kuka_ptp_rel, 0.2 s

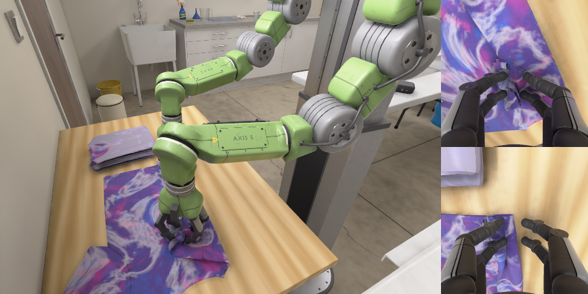R joints -15 -41 76 48 151 96 -21, 398 -116 20, 6 1 -100, -99 -12 -6, 29, tips 18 -26 146, 18 19 146, -18 20 146, -18 -21 146. L joints -5 -21 40 75 38 -112 12, 427 162 19, 5 -3 -100, -87 49 -5, 25, tips 18 21 145, 18 -20 145, -18 -21 145, -18 18 145. Torso joints 800. Base. Camera 465 534 518, -28 -78 -57, -94 33 1

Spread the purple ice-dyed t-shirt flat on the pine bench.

R: GRIP(0.0)
R: SET_thumb({thumb_x 0.0, thumb_y 14.8, thumb_z -6.1})
R: SET_index({index_x 0.0, index_y -18.6, index_z -9.9})
R: SET_middle({middle_x 0.0, middle_y -18.6, middle_z -9.9})
R: SET_ring({ring_x 0.0, ring_y 18.8, ring_z -10.2})
L: GRIP(0.0)
L: SET_thumb({thumb_x -0.3, thumb_y -13.5, thumb_z -7.1})
L: SET_index({index_x 0.0, index_y 17.3, index_z -10.8})
L: SET_middle({middle_x 0.0, middle_y 17.3, middle_z -10.9})
L: SET_ring({ring_x 0.0, ring_y -16.2, ring_z -11.2})
